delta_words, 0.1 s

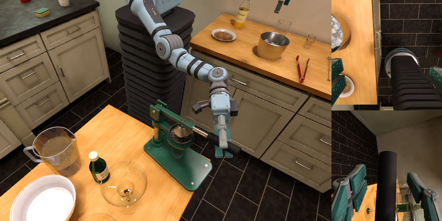R 177 457 287, -6 21 -98, -30 -94 -18, 64. L 545 348 974, 0 100 0, -56 0 -83, 120. Camera 702, 4 74 67, 100 -5 0

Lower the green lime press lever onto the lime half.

R right 2 up 5 away 23 tipright 1 L right 0
